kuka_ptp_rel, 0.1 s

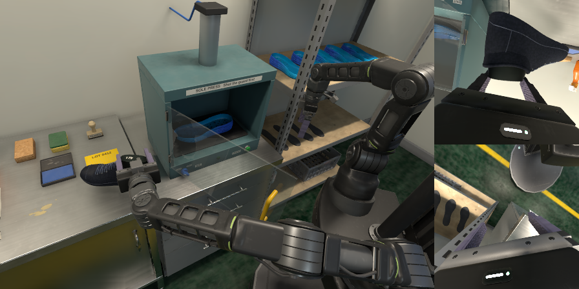R joints -91 35 -139 128 11 64 -55, 273 -398 107, 0 0 -100, 0 100 0, 110. L joints 12 56 16 53 55 42 -102, 825 72 173, 62 -76 -21, 78 63 0, 75. Torso joints 531. Camera 459 561 740, 14 -74 -66, -96 -26 8

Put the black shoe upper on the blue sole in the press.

L: PTP_REL {A1 0.38, A2 -4.22, A3 0.83, A4 4.46, A5 0.97, A6 -2.48, A7 0.08}
L: GRIP(66.4)
